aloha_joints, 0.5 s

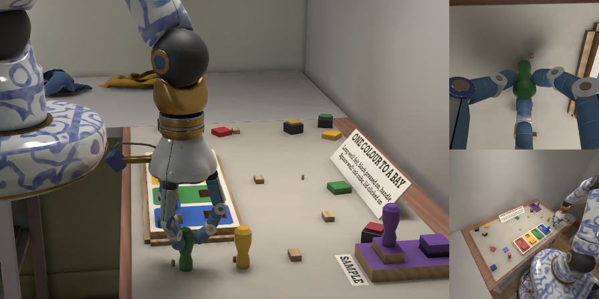R joints 50 36 0 108 -1 36 -108, 349 -343 69, 0 -1 -100, 51 86 -1, 22, tips 0 -18 146, 16 9 146, -17 10 146. Torso joints 529. Base. Camera 296 -1231 507, 12 94 -33, 99 -12 0
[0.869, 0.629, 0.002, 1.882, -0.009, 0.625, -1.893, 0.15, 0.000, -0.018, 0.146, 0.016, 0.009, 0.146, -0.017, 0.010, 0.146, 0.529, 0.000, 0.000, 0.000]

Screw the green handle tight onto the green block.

[0.869, 0.628, 0.002, 1.883, -0.009, 0.625, -1.893, 0.03, 0.000, -0.009, 0.142, 0.005, 0.003, 0.140, -0.005, 0.003, 0.140, 0.529, 0.000, 0.000, 0.000]
